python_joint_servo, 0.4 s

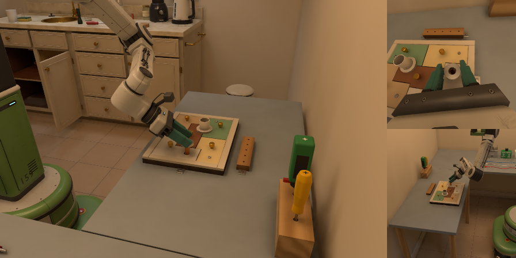R joints -77 51 135 128 17 -83 92, 684 -4 79, 75 20 -63, 26 -97 0, 41. Torso joints 549. Base. Camera 918 -781 560, -23 84 -48, 96 26 0
arm.servo_j([-1.345, 0.898, 2.353, 2.234, 0.305, -1.457, 1.601])
arm.gripper.move(0.041)
torso.move(0.549)
base.move(0.000, 0.000, 0.000)

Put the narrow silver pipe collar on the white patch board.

arm.servo_j([-1.344, 0.869, 2.390, 2.153, 0.348, -1.405, 1.563])
arm.gripper.move(0.031)
